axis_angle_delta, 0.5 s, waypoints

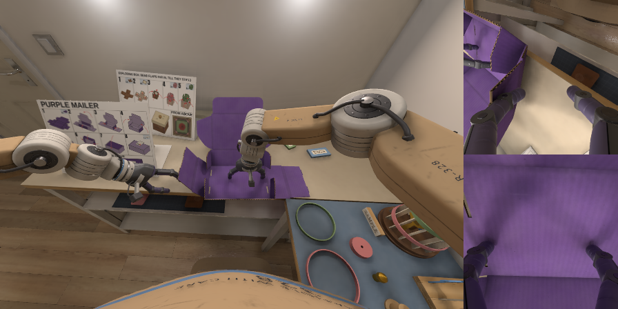R 451 -58 817, 18 0 -98, 0 100 0, 119, tips 0 -69 146, 0 67 147. L 377 209 887, 22 -56 -80, -29 75 -60, 54, tips 0 43 150, 0 -28 150. Base. Head 0 49. Camera 96 3 1364, 66 0 -75, 0 -100 0

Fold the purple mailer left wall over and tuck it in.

right position: -0.1 -0.1 -1.1; rotation: -0.97 0.26 0.01 0.6; gripper: 10.4; thumb: 0.0 0.6 0.1; index: 0.0 -0.8 0.2
left position: 2.7 -3.6 2.4; rotation: 0.55 0.09 -0.83 15.6; gripper: 9.9; thumb: 0.0 0.9 -0.4; index: 0.0 -3.7 -0.8
base: 0.0 0.0 0.0
